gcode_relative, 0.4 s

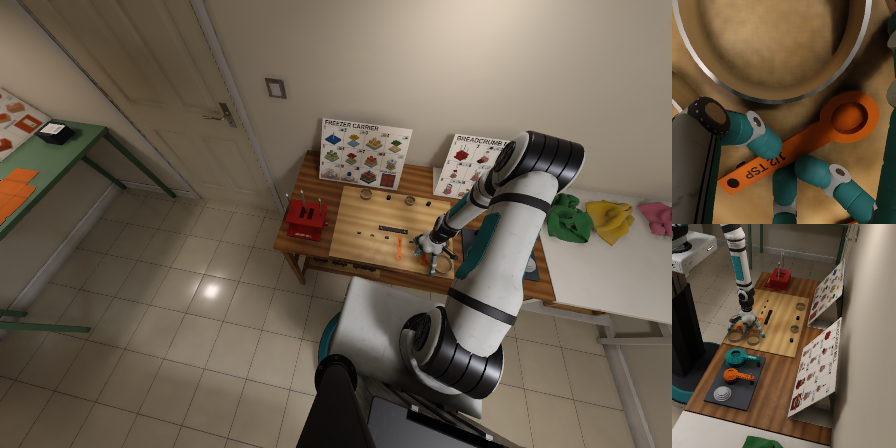R 474 -55 14, 0 0 -100, -13 99 0, 16, tips 0 -16 131, 101 -33 138, 9 13 132, -9 13 132, -101 -33 139. Base. Camera 4 206 963, 45 15 -88, 31 -95 0

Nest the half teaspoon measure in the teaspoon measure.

G91 G1 X2.0 Y-5.1 Z24.3 A0.0 B0.0 C0.0 S12.1
M100 (index) -2.8 0.8 2.0
M100 (little) 5.3 2.1 2.9
